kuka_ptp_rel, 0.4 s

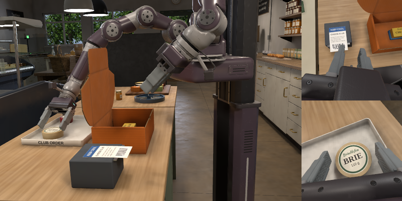R joints -5 66 31 52 96 38 42, 617 -2 49, 40 65 -64, 85 -53 0, 94. L joints 71 15 24 126 -109 -48 9, 294 378 238, 64 -30 -71, -53 -84 -12, 30. Torso joints 775. Base. Camera 420 1082 351, -18 -96 -21, -98 19 -3

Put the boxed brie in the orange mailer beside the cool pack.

R: PTP_REL {A1 -0.33, A2 3.84, A3 -1.05, A4 -2.85, A5 0.23, A6 -0.18, A7 0.06}
